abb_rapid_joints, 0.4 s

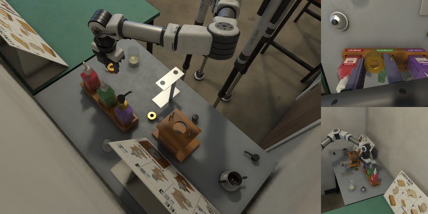R joints -34 109 94 99 72 84 -76, 730 -148 172, 0 1 -100, -21 98 1, 34. Torso joints 630. Base. Camera 1008 329 899, -36 -27 -89, -69 72 6
MoveAbsJ [-33.6,109.1,93.9,99.5,71.7,83.7,-76.0], vmax, fine, tool0;
g_MoveTo 34.3;
Set_torso [629.9];
Set_base [0.0,0.0,0.0];

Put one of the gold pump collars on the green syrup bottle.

MoveAbsJ [-32.5,109.4,90.0,92.6,70.8,89.4,-111.0], vmax, fine, tool0;
g_MoveTo 0.0;
Set_base [0.0,0.1,0.0];
